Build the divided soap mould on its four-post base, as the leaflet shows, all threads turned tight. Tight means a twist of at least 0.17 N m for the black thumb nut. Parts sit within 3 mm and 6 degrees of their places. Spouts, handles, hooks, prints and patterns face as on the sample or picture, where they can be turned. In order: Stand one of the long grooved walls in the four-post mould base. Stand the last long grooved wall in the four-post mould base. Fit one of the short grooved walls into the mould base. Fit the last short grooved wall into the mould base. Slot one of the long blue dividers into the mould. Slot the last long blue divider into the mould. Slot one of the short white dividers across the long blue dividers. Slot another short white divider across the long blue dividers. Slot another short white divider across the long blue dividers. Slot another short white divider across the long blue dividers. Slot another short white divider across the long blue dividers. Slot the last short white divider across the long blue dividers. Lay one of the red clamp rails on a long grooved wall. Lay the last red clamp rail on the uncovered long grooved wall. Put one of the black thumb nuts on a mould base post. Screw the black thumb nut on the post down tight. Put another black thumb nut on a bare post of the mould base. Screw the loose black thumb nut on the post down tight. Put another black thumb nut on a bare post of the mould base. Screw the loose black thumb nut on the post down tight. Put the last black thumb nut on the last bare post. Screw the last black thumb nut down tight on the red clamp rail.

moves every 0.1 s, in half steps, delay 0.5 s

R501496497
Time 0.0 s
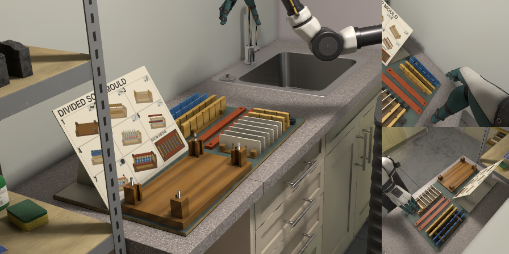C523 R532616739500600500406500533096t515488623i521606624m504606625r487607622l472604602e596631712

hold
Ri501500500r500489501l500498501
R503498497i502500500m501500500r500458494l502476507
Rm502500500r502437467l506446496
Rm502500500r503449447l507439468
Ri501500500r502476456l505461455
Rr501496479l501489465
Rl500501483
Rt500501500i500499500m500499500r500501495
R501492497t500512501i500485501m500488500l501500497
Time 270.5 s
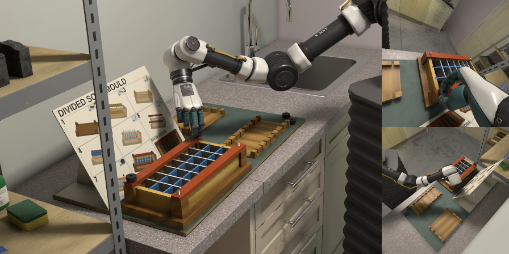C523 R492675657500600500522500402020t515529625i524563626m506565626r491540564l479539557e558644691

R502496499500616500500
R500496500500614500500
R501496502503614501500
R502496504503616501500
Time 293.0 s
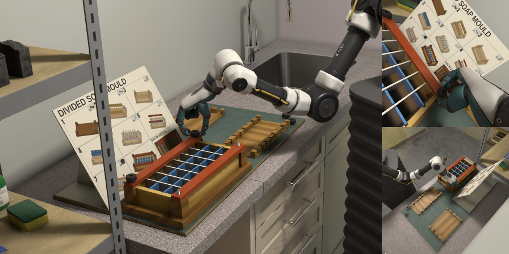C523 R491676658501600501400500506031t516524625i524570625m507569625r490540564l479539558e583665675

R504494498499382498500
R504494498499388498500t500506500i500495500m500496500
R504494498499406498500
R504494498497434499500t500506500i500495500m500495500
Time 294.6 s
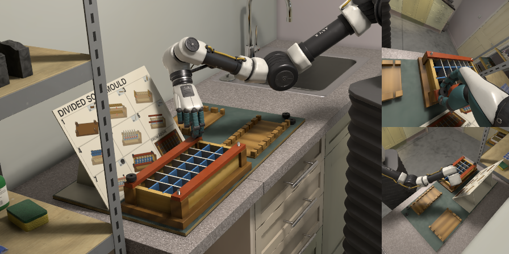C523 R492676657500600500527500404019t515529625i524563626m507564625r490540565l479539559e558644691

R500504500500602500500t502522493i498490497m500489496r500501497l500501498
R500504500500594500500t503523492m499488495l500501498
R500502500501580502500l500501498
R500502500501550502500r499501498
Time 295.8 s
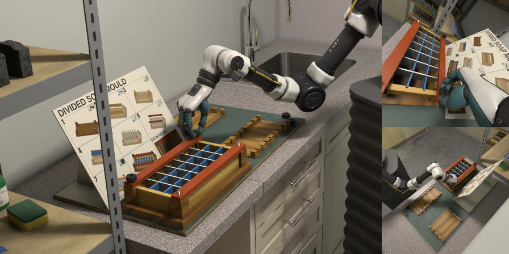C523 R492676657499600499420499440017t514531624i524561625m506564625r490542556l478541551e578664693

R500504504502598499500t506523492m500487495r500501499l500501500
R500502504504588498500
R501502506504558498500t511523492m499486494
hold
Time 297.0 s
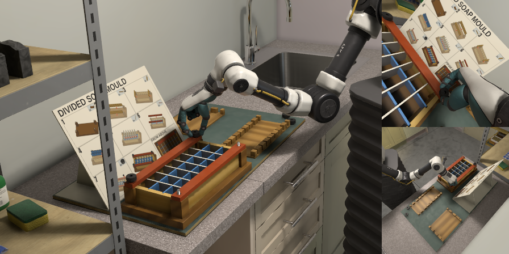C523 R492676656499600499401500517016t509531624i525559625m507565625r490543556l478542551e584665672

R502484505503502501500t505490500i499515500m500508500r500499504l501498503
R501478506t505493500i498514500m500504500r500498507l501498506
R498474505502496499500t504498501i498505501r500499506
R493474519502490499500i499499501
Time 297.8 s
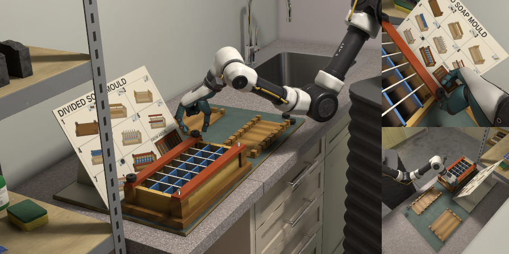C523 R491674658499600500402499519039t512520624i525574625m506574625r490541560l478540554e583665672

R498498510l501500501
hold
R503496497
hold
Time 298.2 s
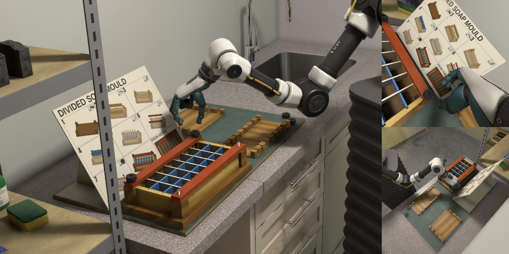C523 R487670666500600501400500508037t515521624i524573626m507573625r490541565l478539558e578663681

hold
hold
hold
R502498499
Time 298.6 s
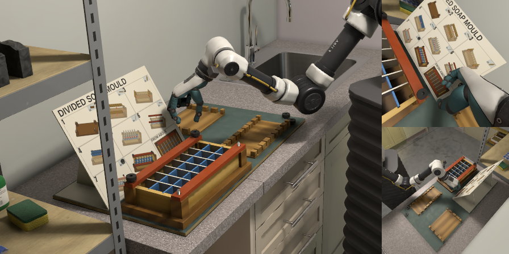C523 R486670668500600500400500505037t515521624i524573626m507573625r490541566l479539560e577663686

hold
hold
hold
B498501497
B492505487
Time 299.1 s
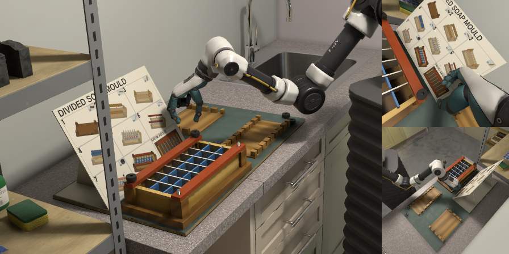C523 R486670669500600500400500505037t515521624i524573626m507573625r490541566l479539560e577663686

B483511473
B473518458
B466523445
B460528435
B456531430
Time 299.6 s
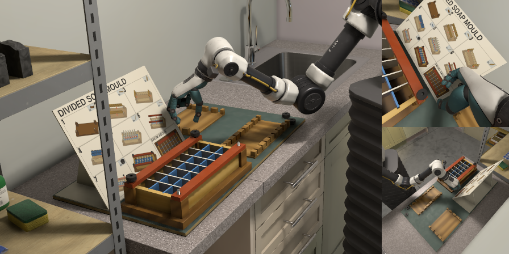C523 R486671669500600500400500505037t515521624i524573626m507573625r490541566l479539560e577663686

B455532427
B456532426
B459530431
B462527438
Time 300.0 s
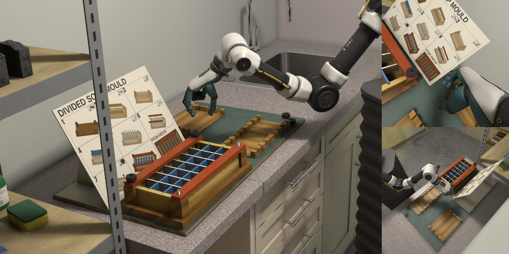C523 R501671686500600500401500516037t515521624i524573626m507573625r490541566l479539560e594663692

B469521450
B477515463
B487509478
R492502501
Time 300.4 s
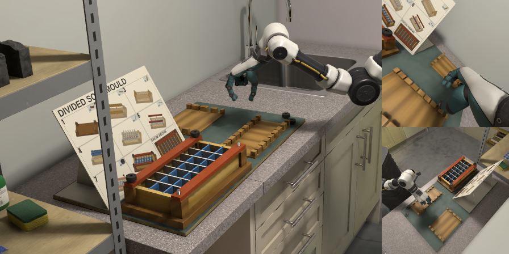C523 R535670711500600500407500536037t515521624i524573626m507573625r490541566l479539560e625663697

hold
hold
hold
hold
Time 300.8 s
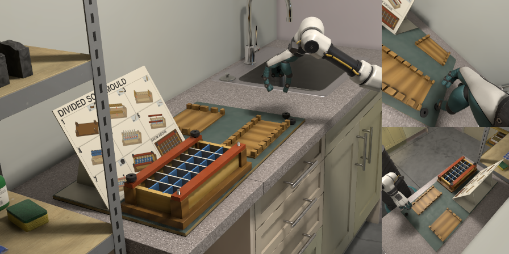C523 R562670724499600501414499550037t515521624i524573626m507573625r490541566l479539560e649662698

hold
hold
hold
hold
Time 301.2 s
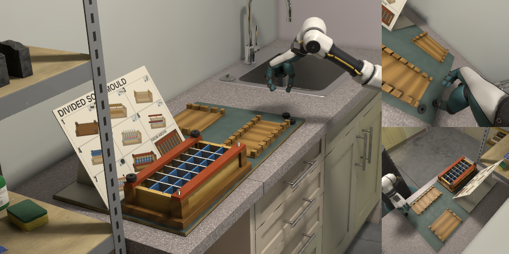C523 R563671726500600500414500552037t515521624i524573626m507573625r490541566l479539560e651662698

hold
R506504495
R514516487
R526534480
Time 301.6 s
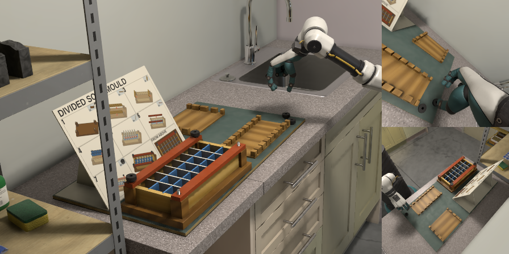C523 R564670726500600501414500552037t515521624i524573626m507573625r490541566l479539560e651663698

R534548474
R536560473
R529562476
R518548485
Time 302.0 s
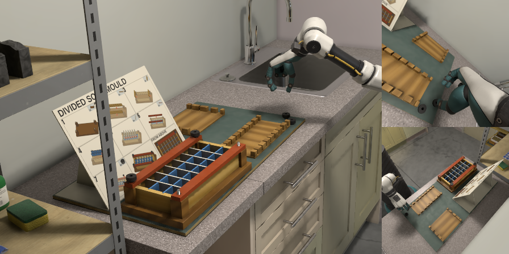C523 R563671726500600500414500552037t515521624i524573626m507573625r490541566l479539560e652663698

R508532494
R501514497
R501504497
hold
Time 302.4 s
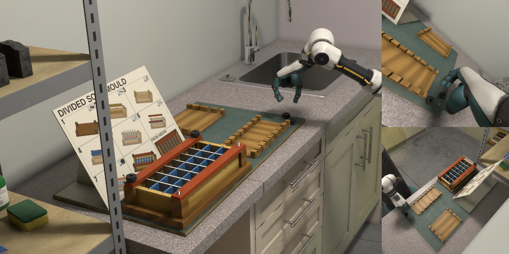C523 R569680721500600501414500552037t515521624i524573626m507573625r490541566l479539560e660668694

hold
hold
hold
R500496496
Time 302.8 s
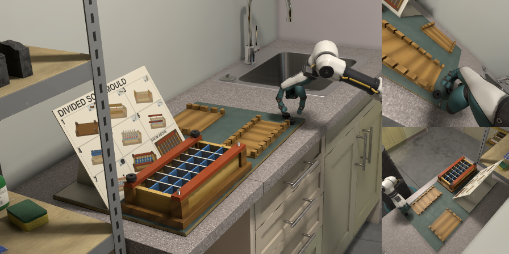C523 R571688720500600501414500552037t515521624i524573626m507573625r490541566l479539560e664671692

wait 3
R502506499
R504516500
R504530500498498501500
R504534498t500504500i500494500m500495500
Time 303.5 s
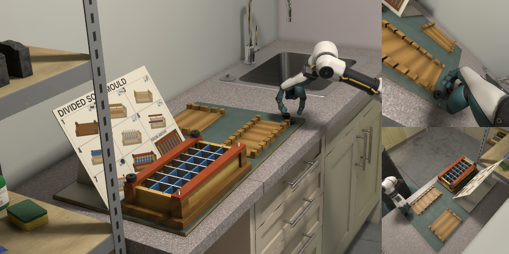C523 R571688719500600500414500552037t515521624i524573626m507573625r490541566l479539560e664671692

R502528499
R501520497t500504500i500494500m500495500
R501508497t500503500i500494500m500495500
Rt500503500i500494500m500495500
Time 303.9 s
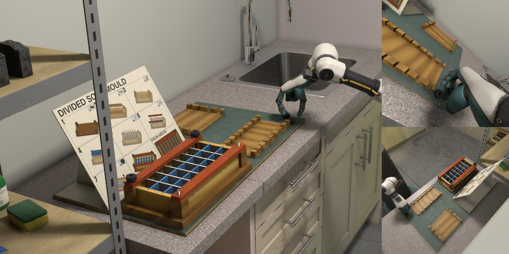C523 R571691720500600500414500551037t515521624i524573626m507573625r490541566l479539560e665671692

Rt500503500i500494500m500495500
Rt500504500i500494500m500495500
Rt500499500i500499500m500494500
Rt500502500i499497499m500499499
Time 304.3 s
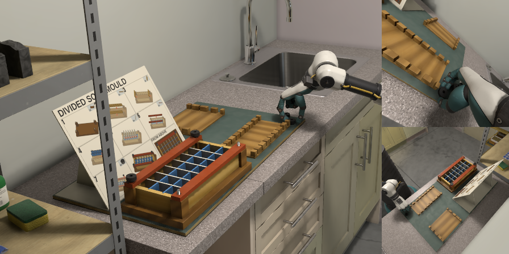C523 R571697720500600500414500551028t515525624i524567626m507568625r490541566l479539560e667672692

Rt501509498i499495498m500497498r500500499l500500499
R501492497t501515497i499493498m499496498r500500497l500500497
R501482497
R499468503500494500500t501514497i499492498m499494498r500500497
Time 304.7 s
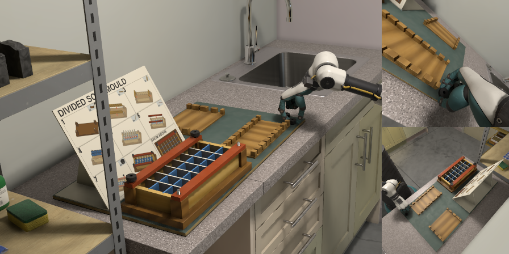C523 R571697720500600500414500551021t515526625i524561626m507563626r490541566l479539560e668672692

R498456510500482500500m500493497r500500497l501501498
R492446512500472500500l501501498
R483440512500466500500t502514496r500500497l501501498
R472434506500464500500t502515496i498492497r500500497l500500498
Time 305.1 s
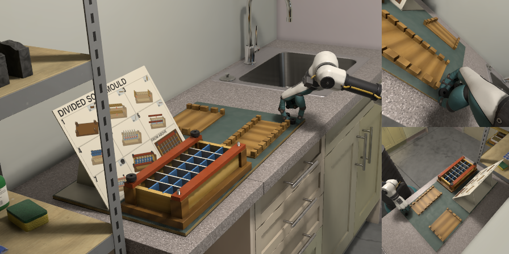C523 R571696720500600500414500551019t515527624i524560626m506562625r490541564l479539558e668672692

R463430497500462500500l500500498
R459432488500462500500m500493497r500501497l500500498
R455432483500464500500t502516495l500501498
R456438485500464500500
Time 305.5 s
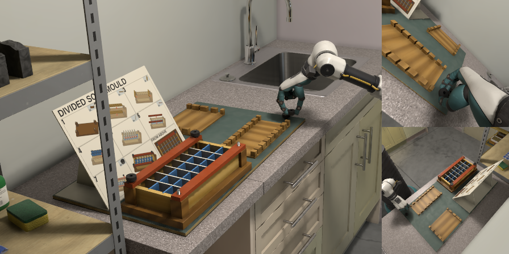C523 R570688722500600499408500539018t514527625i524559626m506562625r490540561l479540555e666670697

R461444487500464500500i498491497m499492497r499501499l500501499
R473458493501468502500t503517495
R485472496501476502500r500501499
R495484498500486500500r500501499
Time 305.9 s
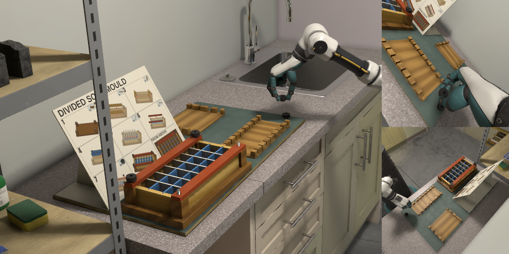C523 R564677721500600499401500516018t514528624i524559626m506562625r490541558l479541553e657664704

R499490498498494501500t502518495
hold
hold
hold
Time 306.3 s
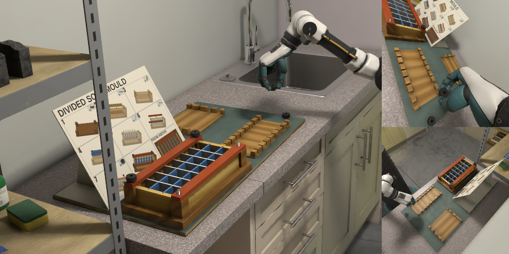C523 R555666719500600500400500492018t515528624i524559626m506562625r490542557l478542551e646656705

B500500501
B502503509
B507508524
B512513541
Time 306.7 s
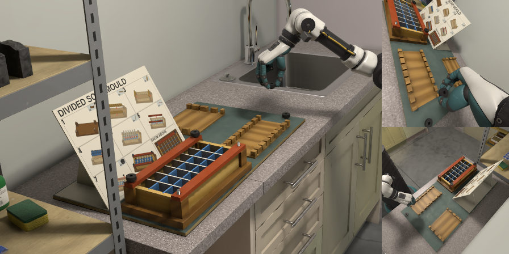C523 R554664719500600499401500485017t515528624i524559626m506561625r490543556l478542551e645654707

R495498489502500499500 B515518555
B518522564
B519524570
B519524570
B517522565
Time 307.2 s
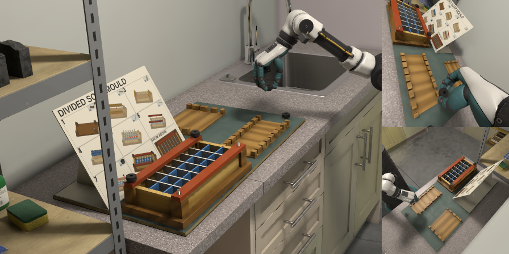C523 R552664715500600499402499482017t515528624i524559626m506561625r490543556l478542551e642654704

B515518556
B511513542
B507508527
B503503510
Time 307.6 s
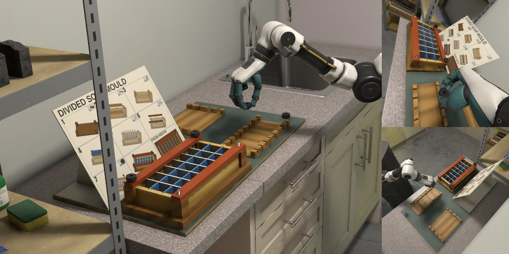C523 R529665671500600500407500463017t515528624i524559626m506561625r490543556l478542551e623654683

hold
hold
hold
hold
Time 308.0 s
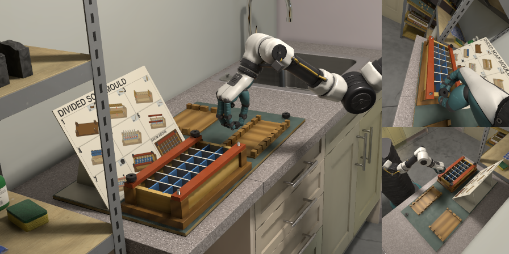C523 R519665639500600500414500449017t515528624i524559626m506561625r490543556l478542551e609654664

R502498495500494500500
R504498498500486500500
R504498500500474500500
R504498500500466500500
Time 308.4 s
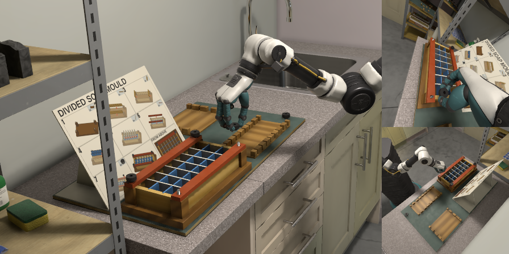C523 R519665639500600500414500449017t515528624i524559626m506561625r490543556l478542551e608654662

R506500499500462500500
R506500499500462500500
R506502495500462500500
R505502496500462500500
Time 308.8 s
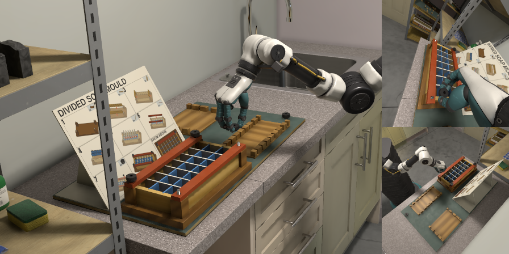C523 R519665638500600500418500443017t515528624i524559626m506561625r490543556l478542551e607654662

R505502498500462500500
R505502498501460502500
R507504497498460501500
R507502497498462501500
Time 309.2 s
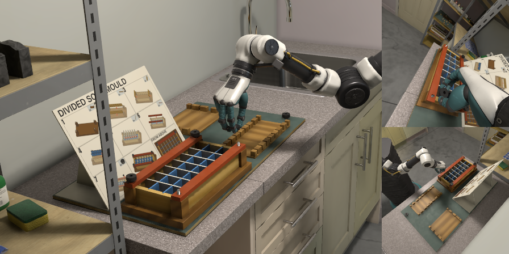C523 R520666638501600500433500426017t515528624i524559626m506561625r490543556l478542551e605651665

R507502497500462500500
R507502497500462500500
R507502497500462500500
R507502497500462500500
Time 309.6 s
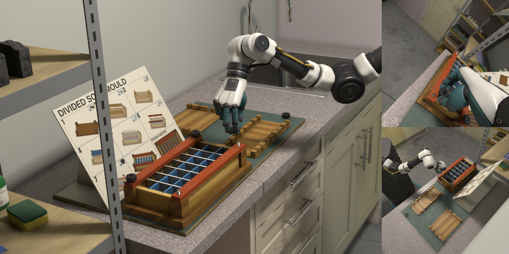C523 R520667637500600500459500409017t515528624i524559626m506561625r490543556l478542551e602647666

R507500497500462500500
R507500497500462500500
R506500499501464502500
R506502499503470501500
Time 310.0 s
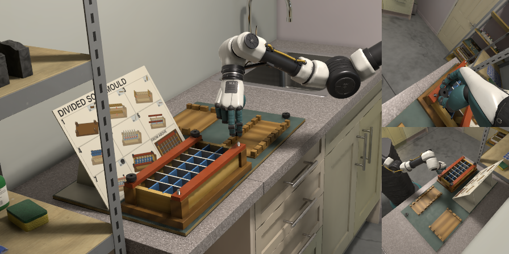C523 R521668637500600500484500401017t515528624i524559626m506561625r490543556l478542551e598643664

R505506498502480499500
R505510498
R504508500500498500500
hold
